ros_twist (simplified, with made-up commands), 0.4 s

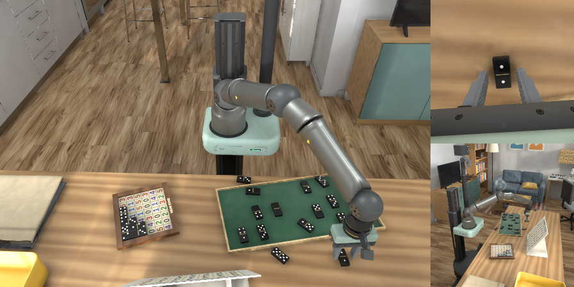R 630 356 27, 0 0 -100, 11 -99 0, 41. Base. Camera 1161 41 912, -75 -7 -66, -7 100 -3

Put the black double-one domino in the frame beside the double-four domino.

twist: {linear: {x: 0.001, y: 0.000, z: -0.017}, angular: {x: 0.00, y: 0.00, z: 0.00}}
gripper: {position: 0.041}
cmd_vel: {linear: {x: 0.000, y: 0.000}, angular: {z: 0.000}}
